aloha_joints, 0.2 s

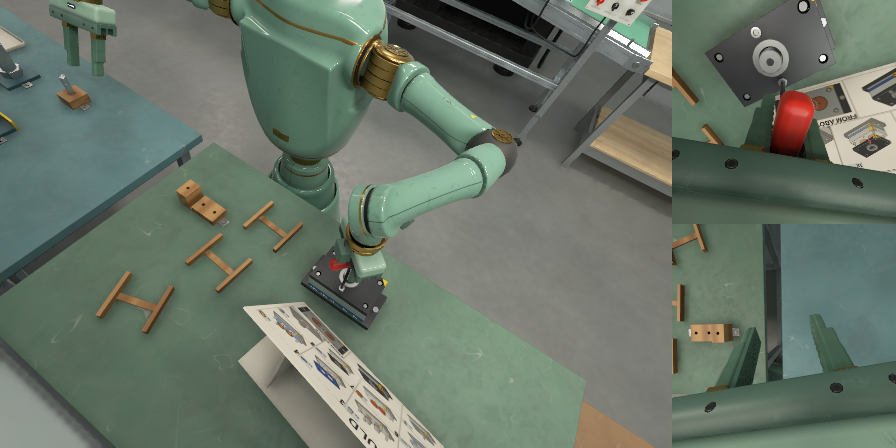R joints 102 64 -66 123 -132 116 9, 465 -272 311, 46 8 -88, 18 -98 0, 51. L joints 112 71 -99 99 -123 115 128, 461 421 189, -1 0 -100, 66 75 0, 20. Torso joints 323. Base. Camera 772 482 798, -52 -20 -83, -54 83 14
[1.946, 1.237, -1.732, 1.721, -2.146, 2.003, 2.242, 0.18, 1.783, 1.123, -1.144, 2.152, -2.304, 2.019, 0.157, 0.46, 0.323, 0.000, 0.000, 0.000]

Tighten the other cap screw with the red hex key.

[1.934, 1.240, -1.731, 1.727, -2.144, 1.989, 2.250, 0.00, 1.783, 1.124, -1.144, 2.153, -2.304, 2.019, 0.157, 0.46, 0.323, 0.000, 0.000, 0.000]
